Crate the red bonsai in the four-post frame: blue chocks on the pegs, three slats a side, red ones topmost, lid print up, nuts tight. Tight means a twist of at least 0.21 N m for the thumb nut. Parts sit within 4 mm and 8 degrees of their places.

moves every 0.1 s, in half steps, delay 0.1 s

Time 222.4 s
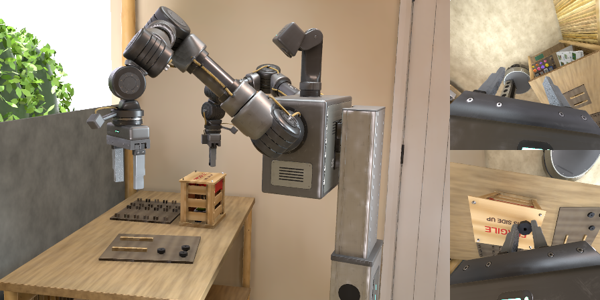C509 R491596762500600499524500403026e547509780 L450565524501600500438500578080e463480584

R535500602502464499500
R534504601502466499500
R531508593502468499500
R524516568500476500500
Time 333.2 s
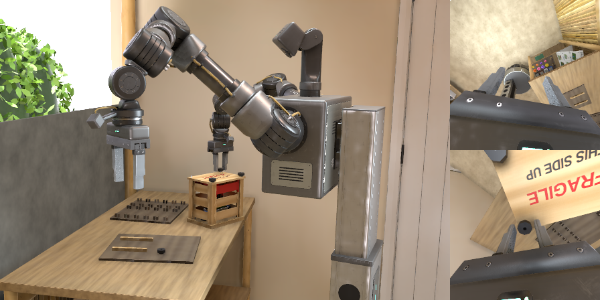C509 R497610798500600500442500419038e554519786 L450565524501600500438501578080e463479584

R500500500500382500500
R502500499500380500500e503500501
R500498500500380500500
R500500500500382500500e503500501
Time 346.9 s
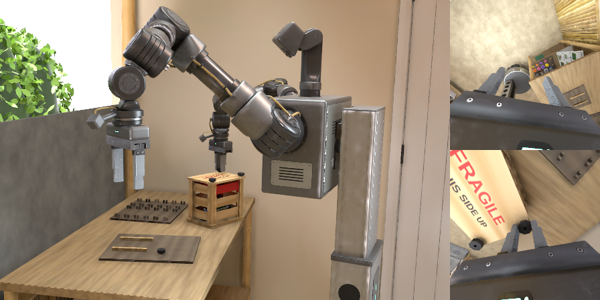C509 R497609797500600500447500585026e555525788 L450565524501600500438501578080e463480584

R500500500500558500500e499486496
R500500500500554500500
R500500500500542500500
R502500499500530500500
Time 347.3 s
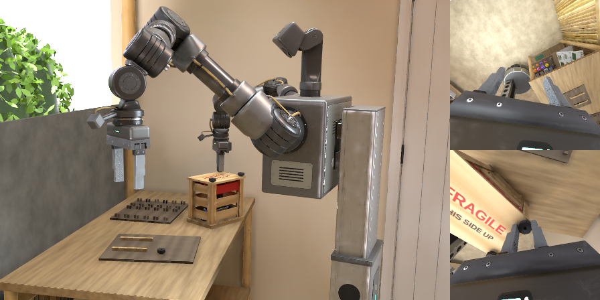C509 R497610797500600500483500599026e555523788 L450565524501600500438500578080e463480584

R502500499500522500500
R502500499500520500500
R500500500500498500500
hold
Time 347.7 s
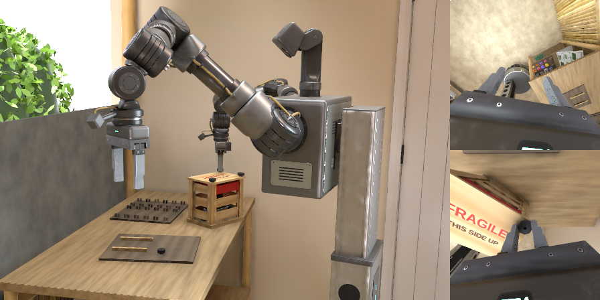C509 R497610797500600499498501600026e555524788 L450565524501600500438501578080e463480584

hold
hold
hold
R500500500500500500500
R500504500500510500500
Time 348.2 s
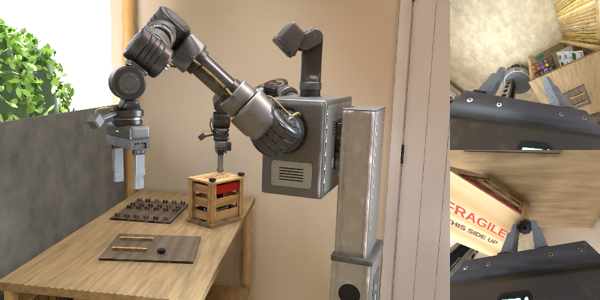C509 R497610797500600500493500600026e555524788 L450565524501600500438501578080e463480584

R500510500500524500500
R500514500500534500500
R500516500500534500500
R500516500500524500500
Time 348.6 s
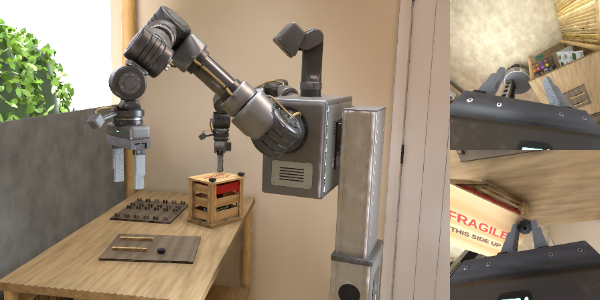C509 R497610797500600500509500600026e555525788 L450565523500600500438500578080e463479584

hold
hold
hold
R500516500500506500500
R500516500500510500500
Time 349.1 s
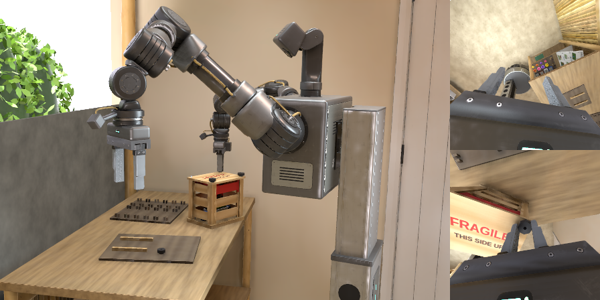C509 R497610797499600500516500599026e555525788 L450565523501600500438500578080e463480584

R500516500500512500500
R500516500499512498500
hold
hold
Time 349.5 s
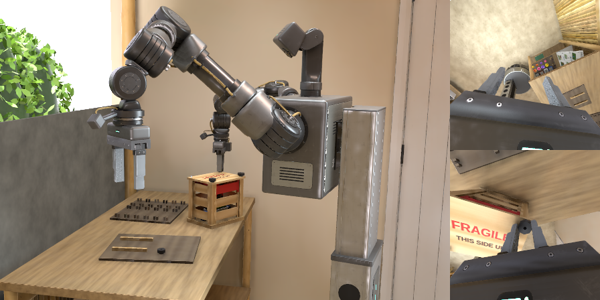C509 R497610797499600500522500597026e555526788 L450565523501600500438500578080e463480584

R487516501499498498500e487498494
R475516501499490498500e472492487
R465516503500484500500e464494484
R460516502500482500500e464500484
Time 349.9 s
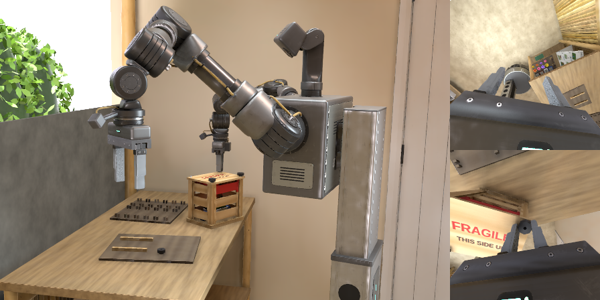C509 R496610797500600500520500598026e553524787 L451565523500600500438500578080e463479584

R460516500500480500500e464504484
R461516500500480500500
R463516499500482500500
R463516497500482500500
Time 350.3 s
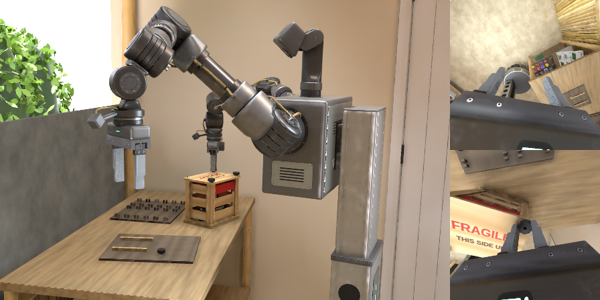C509 R488610798500600500506500600026e544524783 L450565523500600500438500578080e463480584

R460516496500480500500
R461516493500480500500
R461516493500480500500
R462516491500480500500
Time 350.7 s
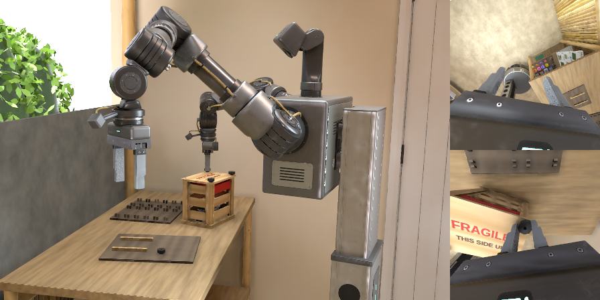C509 R482610797500600500493500600026e537524779 L450565523500600500438500578080e463480584

R462516491500480500500
R464516490500482500500
R466516489500482500500
R468516489500484500500
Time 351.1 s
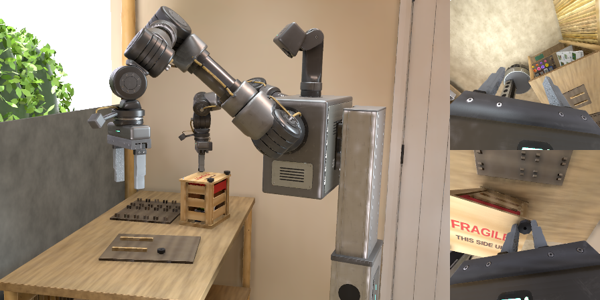C509 R475610796500600500481500598026e530525774 L450565523500600500438500578080e463480584

R478516491500488500500
hold
hold
hold
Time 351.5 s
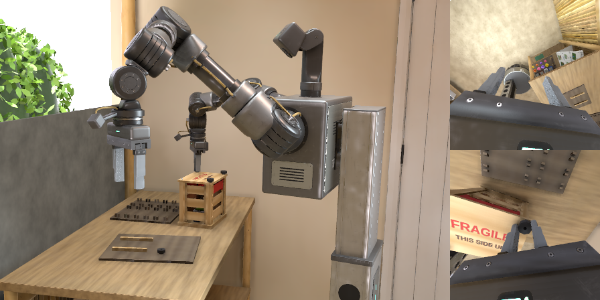C509 R473610795500600500476500597026e528525772 L450565523500600500438500578080e463480584

hold
R495516498498500501500
R495516498498506501500
R495516498498512501500
R495518498498514501500
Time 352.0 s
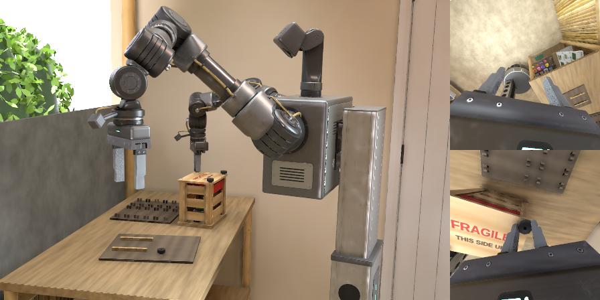C509 R473610795500600500477500597026e528525772 L450565523500600500438500578080e463480584

R495518498498514501500
hold
hold
R496504501500500500512
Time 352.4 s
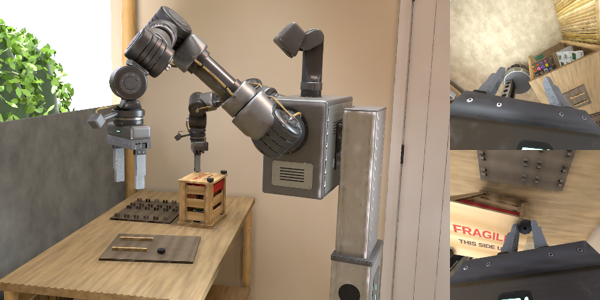C509 R473610795500600500483500599026e528525772 L450565523500600500438500578080e463480584

hold
hold
hold
R502496499
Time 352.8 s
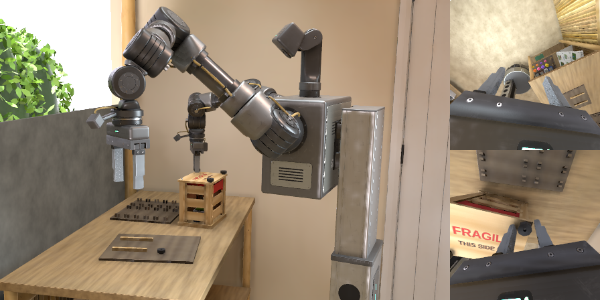C509 R472610795500600500483500599038e528525772 L450565524501600500438501578080e463480584

R502482493498502501500
R498466484
R491466454500494500500
R486480418500488500497
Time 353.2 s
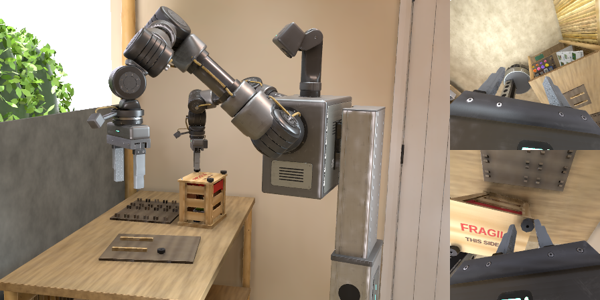C509 R471605791500600500483500598038e529522772 L450565524501600500438501578080e463480584

R482492391500484500500
R480496386500482500500
R480496386500482500500e478482476
R481498387497482499500e475472467
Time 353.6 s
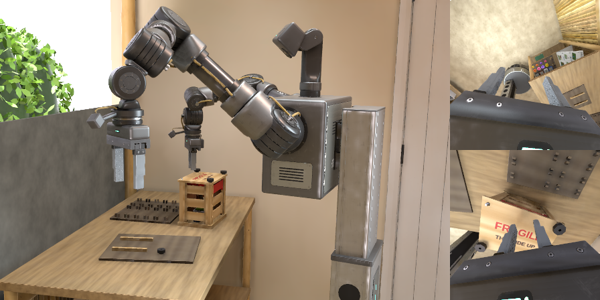C509 R468604772500600500472500596035e528520771 L450565524501600500438501578080e463480584

R481498387497482499500e469478463
R480500386498482501500e466488461
R480504386500482500500e463496458
R481510387500482500500e460502455
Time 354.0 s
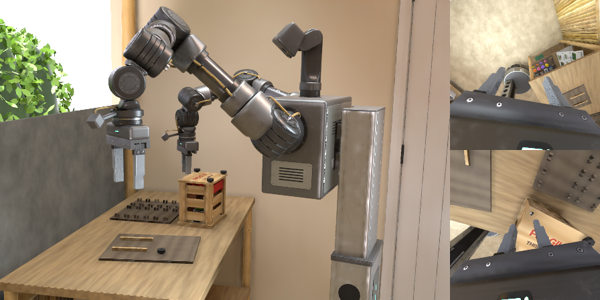C509 R463604746500600500459500591035e520516762 L450565524501600500438501578080e463480584

R481518387500484500500e456508451
R482524391498484501500e454514447
R482534391497482499500e453522443
R481542394500482500500e451530437
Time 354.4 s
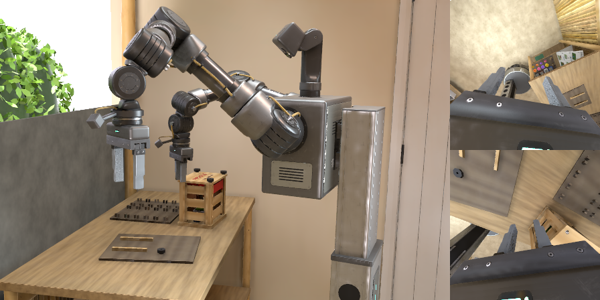C509 R460608726500600500450500587035e513517754 L450565524501600500438501578080e463480584

R481550398500484500500e451536433
R484556401500486500500e456540433
R484558401498486501500e459542430
R485558403498484501500e462544427
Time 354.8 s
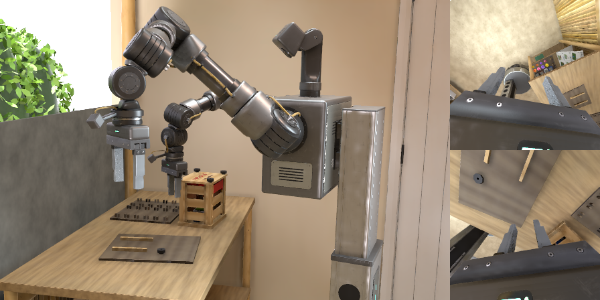C509 R456619703500600500440501580035e501526737 L450565524501600500438501578080e463480584

R485560403500484500500e465552424
R483560404501486502500
R483560404501486502500
R483558404500484500500
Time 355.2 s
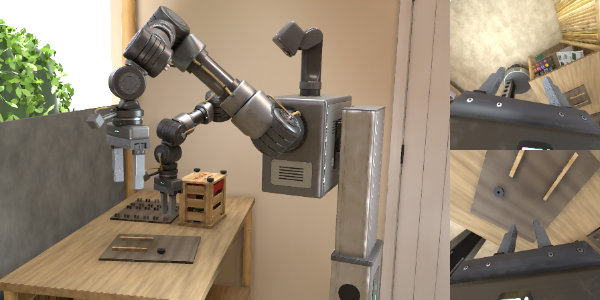C509 R452632683500600500431500573035e494537720 L450565524501600500438501578080e462479584

R486560407500486500500
R486564413498486501500
R490562440499490503500
R494554468
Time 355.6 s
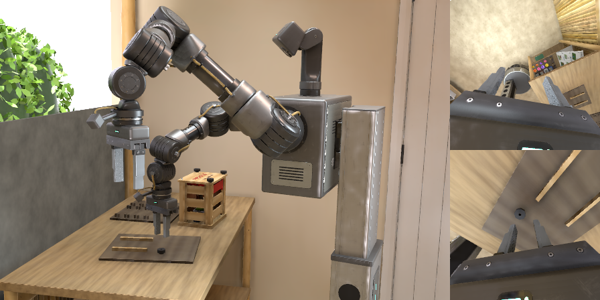C509 R450644666501600499425501566035e493548701 L450565523501600500438500578080e462479584

R498536490
R499516498500500500500
hold
hold
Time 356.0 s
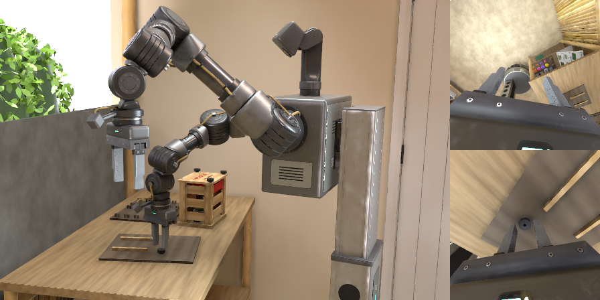C509 R449649665500600500424501566035e493552698 L450565524501600500438501578080e462479584

R503510503
R506522504501500502500
R506530504
R503526501
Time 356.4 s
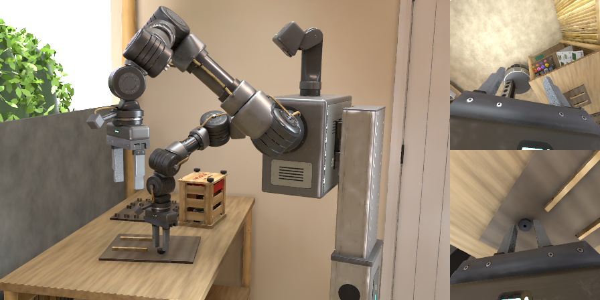C509 R450652665500600500424500565035e493553699 L450565524501600500438500578080e462479584

R500516500
hold
hold
R502500499500500500465
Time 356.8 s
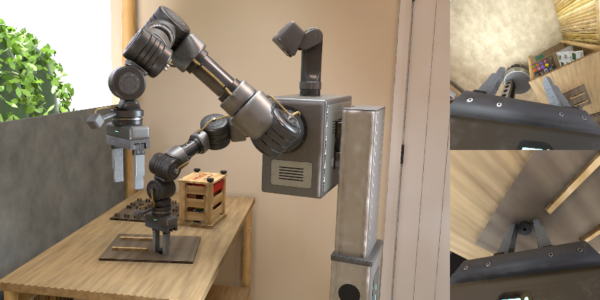C509 R450655665500600500424500565035e493556698 L450565524501600500438500578080e462479584

hold
hold
hold
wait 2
R501472502
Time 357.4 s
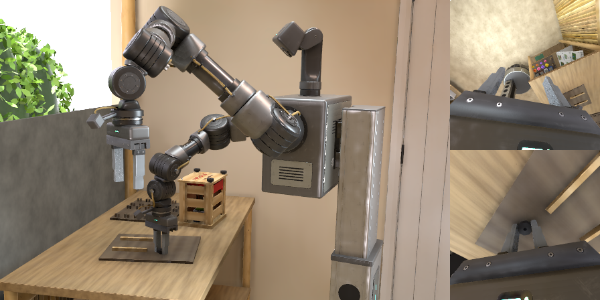C509 R450655665500600500424500565026e493556698 L450565524501600500438500578080e462479584

R500446506500498500500
R502430529500490500500
R505434554500480500500
R508438578500470500500
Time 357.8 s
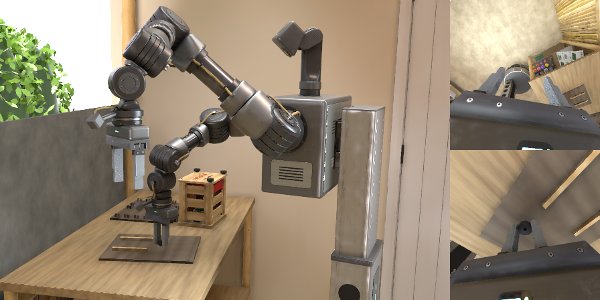C509 R450645668499600500422499562026e493546706 L450565523501600500438500578080e462479584

R509444593499466498500
R510446599499464498500
R512446598499462498500
R512446598502462499500
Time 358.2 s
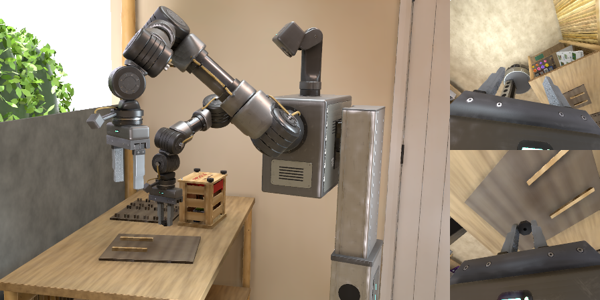C509 R452633687500600500409500541026e496535724 L450565524501600500438501578080e462479584

R511448596502462499500
R511448596500464500500
R510448599500464500500
R510446601500462500500
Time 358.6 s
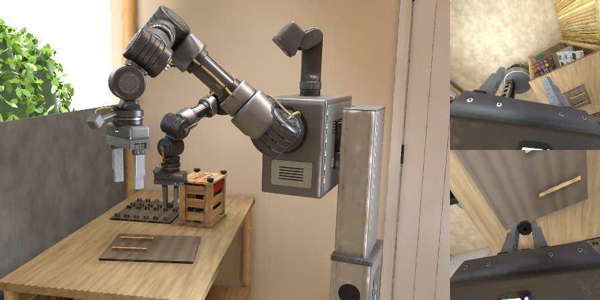C509 R454622707499600500401499516026e502524739 L450565524501600500438500578080e462479584

R512446598500462500500e537448548
R511446596500462500500e540448543
R511446596500464500500
R511446596502464499500
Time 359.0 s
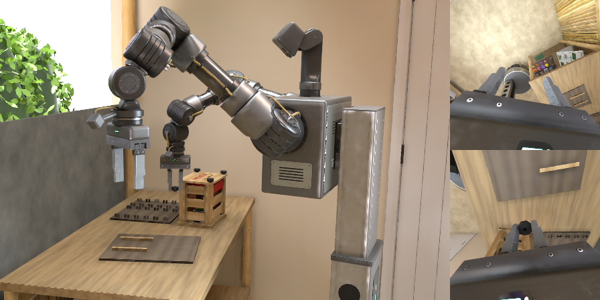C509 R457612726499600499401499489026e511514749 L450565524501600500438501578080e463480584

R509448597502462499500e536478540
R510450595500464500500e533492541
R509456591500466500500e530490534
R507476570500474500500
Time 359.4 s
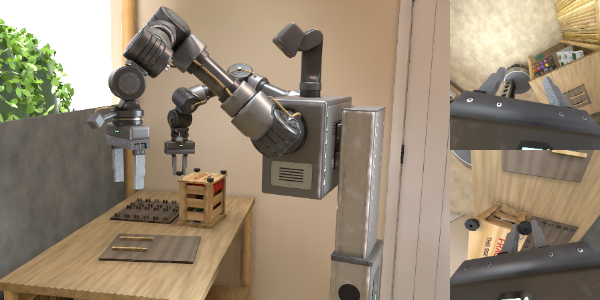C509 R458602744500600500405499467026e516511755 L450565524501600500438500578080e463480584

R504500545502482499500
R503508520502490499500
R500506506
hold
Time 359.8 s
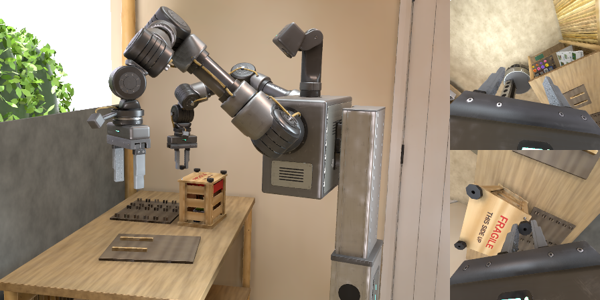C509 R460600754500600500411500454026e519510758 L450565524501600500438500578080e463480584

hold
hold
R502514499
R502530499e495528510
R502538499e494538513
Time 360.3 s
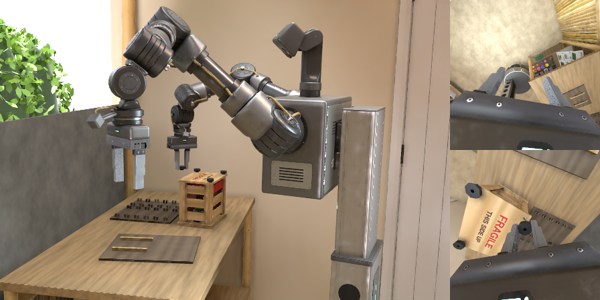C509 R460602754500600500411500454026e519513759 L450565524501600500438500578080e463480584

R501534502
R501528502
R499520498
R499510498
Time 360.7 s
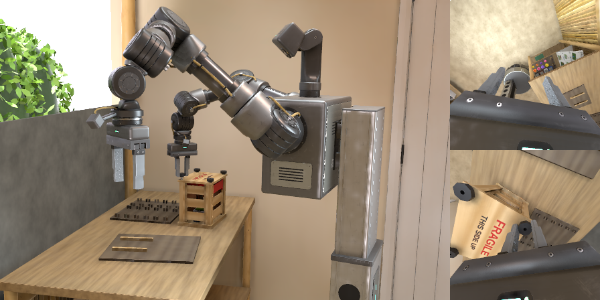C509 R460609754500600500411500454026e518518760 L450565524501600500438501578080e463480584

hold
R502500499500500500500
hold
hold
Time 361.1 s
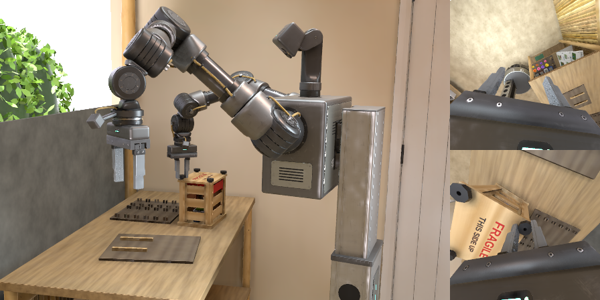C509 R460609754500600500411500454026e518518760 L450565524501600500438501578080e463480584

R500500500500542500500
R500500500500584500500
R500500500500606500500
R500500500500606500500
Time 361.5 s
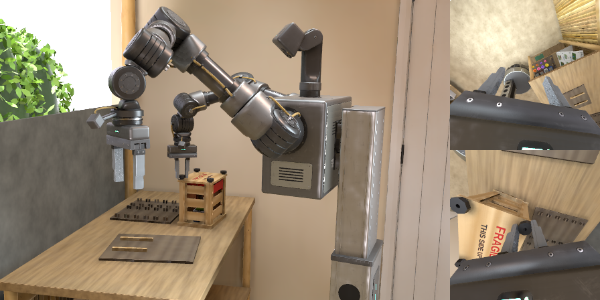C509 R460609754500600500401500489026e518521761 L450565524501600500438501578080e463480584

R500500500498606501500e501504504
R502500499498606501500
R502500499500606500500e500498500
R500500500500608500500e500500500
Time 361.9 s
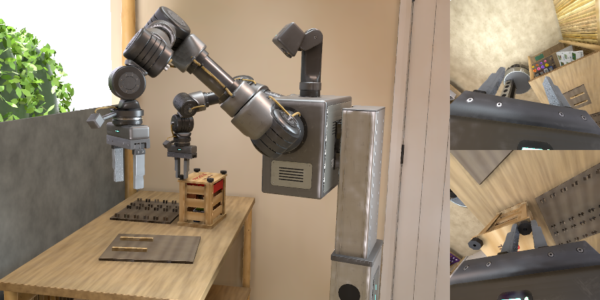C509 R460609754500600500414500551026e518522762 L450565524501600500438500578080e463480584

R500500500500606500500e502496499
R500500500500606500500e503500501
R500500500500606500500e499498498
R500500500500606500500e503498501
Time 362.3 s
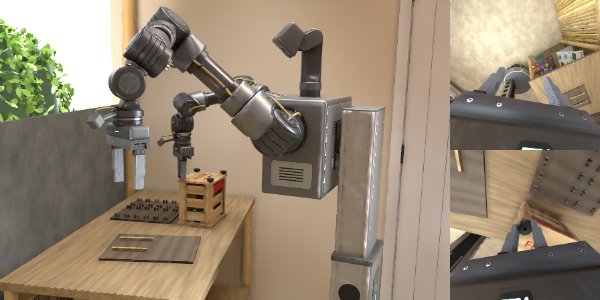C509 R460609754500600500482500598026e518522762 L450565524501600500438501578080e463480584

R500500500500606500500e503498501
R502500499500594500512
R502500499500520500500
R500500500500444500500
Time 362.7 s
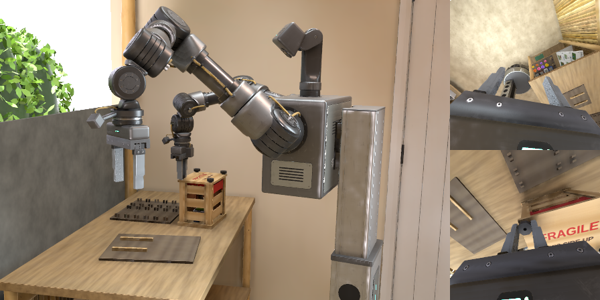C509 R460609754500600500543500591028e518522762 L450565524501600500438501578080e463480584

R501500502500422500500e502480495
R500498500500440500500
R500498500500456500500
R500500500500462500500
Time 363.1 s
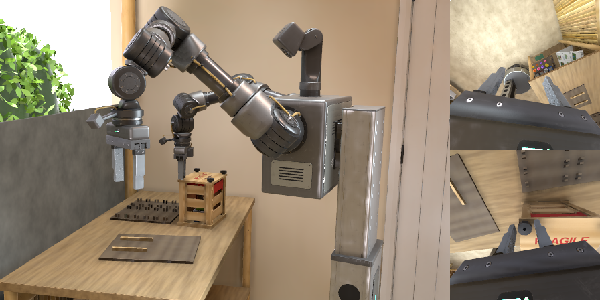C509 R460609754500600500502500600038e518520761 L450565524501600500438500578080e463480584

R500500500500462500500
R500500500500456500500
R500500500500430500500
R502500499500402500500e501492497
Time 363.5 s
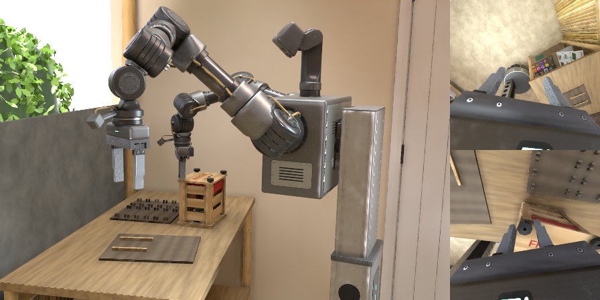C509 R460609754500600500472500596038e518518760 L450565524501600500438501578080e463480584

R502498499500386500500e503498501
R500500500500382500500
R500500500500382500500e500500500
R500500500500382500500e501502502
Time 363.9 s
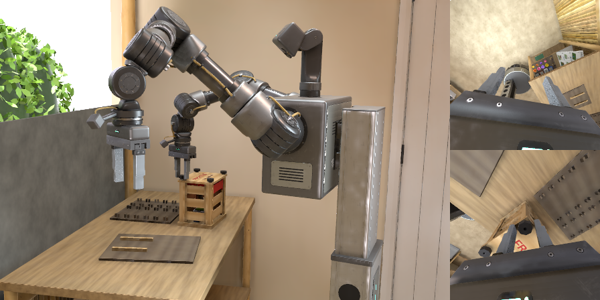C509 R460610754500600500412500548038e518517760 L450565524501600500438501578080e463480584

R500500500500382500500
R500500500500384500500e500500500
R500498500500382500500e501504502
R501500502500380500500
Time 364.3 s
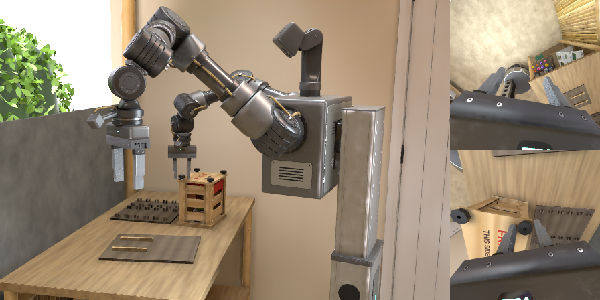C509 R460609754500600500405500468038e518518760 L450565524501600500438500578080e463480584

R500500500500382500500e500502500
R502500499500382500500
R502500499500382500500e501502502
R500498500500380500500e500500500
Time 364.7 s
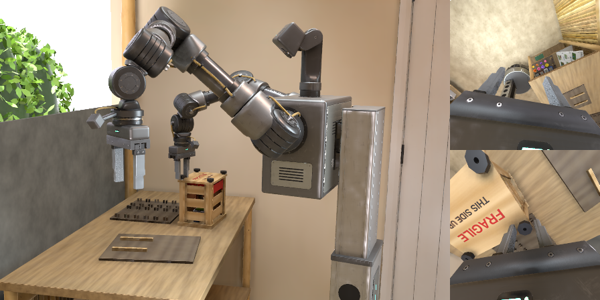C509 R460610754500600500460500408038e518517760 L450565524501600500438501578080e463480584

R500500500500382500500
R500500500500380500500e500500500
R500500500500380500500e501506504
R501500502500382500500
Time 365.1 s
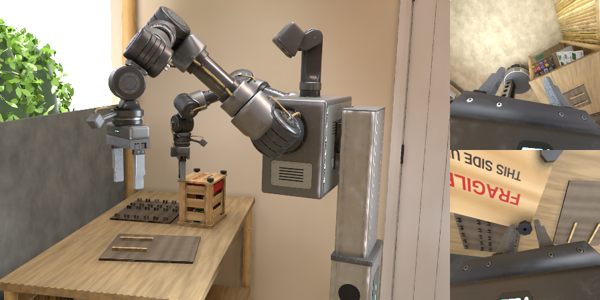C509 R460609754500600500541500409038e518518760 L450565524501600500438501578080e463480584

R501500502500382500500e500500500
R500498500500398500462
R500500500500474500500
R499500498500558500500
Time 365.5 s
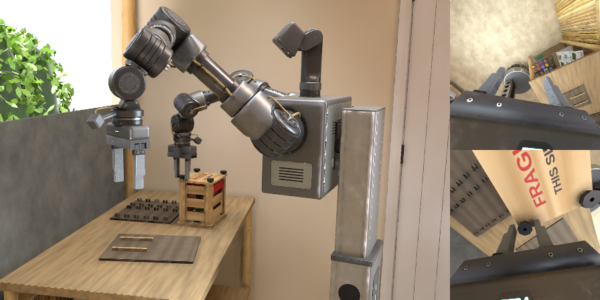C509 R460609754500600500591500459027e518517760 L450565524501600500438501578080e463480584

R500500500500606500500
R500500500500618500500
R500500500500620500500
R500500500500614500500e499510503
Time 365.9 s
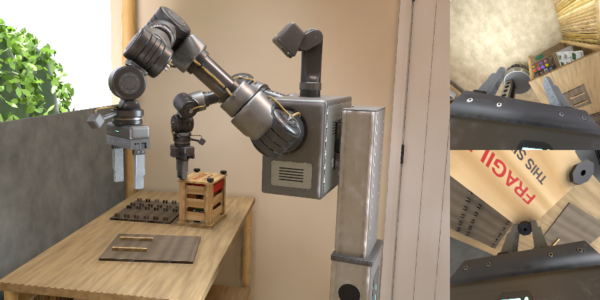C509 R460609754500600500543500410026e518522762 L450565524501600500438501578080e463480584

R500500500500588500500
R500500500500560500500e499496498
R500500500500544500500
R500500500500540500500e502494499
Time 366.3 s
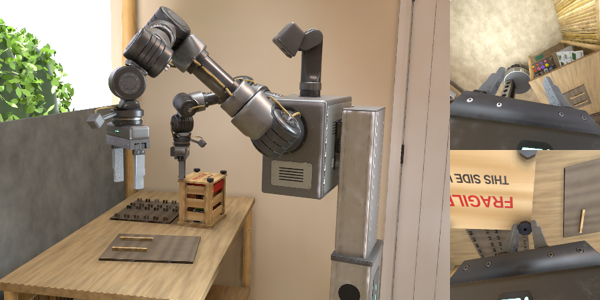C509 R460609754500600500488500401026e518522762 L450565524501600500438500578080e463480584

R500500500500538500500
R500500500500544500500
R500500500500570500500e501504502
R500500500500590500500
